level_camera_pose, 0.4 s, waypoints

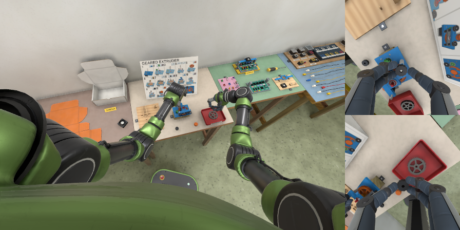R 269 829 476, -18 98 10, 88 21 -43, 16, tips 0 -18 145, 12 15 146, -12 16 147. L 44 845 519, -1 100 -1, 34 1 94, 22, tips 0 20 145, 12 -19 147, -12 -19 147. Base. Head 13 63. Camera 962, 0 89 45, 100 0 0
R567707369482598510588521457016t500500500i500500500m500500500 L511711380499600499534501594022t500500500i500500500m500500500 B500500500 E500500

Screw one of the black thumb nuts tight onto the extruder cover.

R567707369482598510588521457001t500507498i500494498m500493497 L511711380499600498514502599027t500502500i500497500m500497500
